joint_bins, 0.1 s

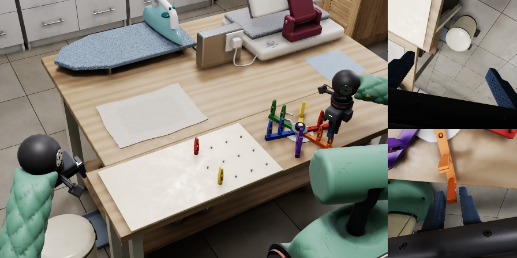R joints 105 74 -96 128 -82 94 31, 573 -369 81, 0 0 -100, 40 -91 0, 22. L joints 128 100 -85 125 -72 103 -133, 454 567 295, 37 -16 -91, -23 94 -26, 110. Torso joints 455. Base. Camera -440 630 1214, 69 -32 -65, -40 -92 3

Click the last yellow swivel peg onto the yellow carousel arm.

132 126 134 125 135 136 123 52 128 128 128 128 128 128 128 255 128 128 128 128
